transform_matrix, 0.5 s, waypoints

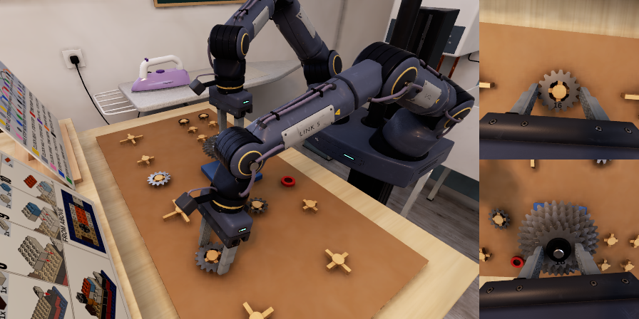R 554 -62 144, 0 0 -100, 14 -99 1, 51. L 735 157 34, 28 -1 -96, 0 -100 1, 67. Base. Camera 879 460 482, -46 -68 -56, -83 56 0
right matrix: 0.991 0.137 0.002 0.554 0.137 -0.991 -0.005 -0.062 0.002 0.005 -1.000 0.144; gripper: 0.051
left matrix: 0.961 0.004 0.276 0.735 0.006 -1.000 -0.005 0.157 0.276 0.007 -0.961 0.034; gripper: 0.067
base: 0.000 0.000 0.000

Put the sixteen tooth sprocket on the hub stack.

right matrix: 0.991 0.137 0.002 0.555 0.137 -0.991 -0.006 -0.063 0.001 0.006 -1.000 0.160; gripper: 0.056
left matrix: 0.962 0.004 0.275 0.733 0.006 -1.000 -0.005 0.154 0.274 0.006 -0.962 0.048; gripper: 0.057
